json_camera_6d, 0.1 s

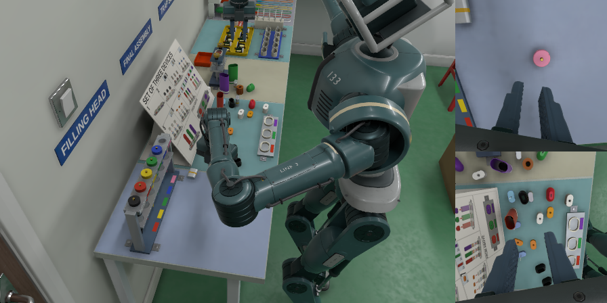R 40 -422 1429, 0 72 69, 100 -1 0, 32. L -32 67 1176, -1 73 68, 87 35 -35, 20. Base. Camera 991, 0 -73 -69
{"right": {"position": [0.040, -0.422, 1.429], "rotation": [-0.005, -0.689, 0.724, 1.000, -0.005, 0.002], "gripper": 0.032}, "left": {"position": [-0.032, 0.067, 1.176], "rotation": [0.496, -0.589, 0.638, 0.868, 0.348, -0.353], "gripper": 0.020}, "base": [0.000, 0.000, 0.000]}

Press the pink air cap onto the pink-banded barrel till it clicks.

{"right": {"position": [0.040, -0.421, 1.429], "rotation": [-0.005, -0.689, 0.724, 1.000, -0.005, 0.001], "gripper": 0.032}, "left": {"position": [-0.018, 0.096, 1.204], "rotation": [0.496, -0.591, 0.636, 0.868, 0.347, -0.354], "gripper": 0.020}, "base": [0.000, 0.000, 0.000]}
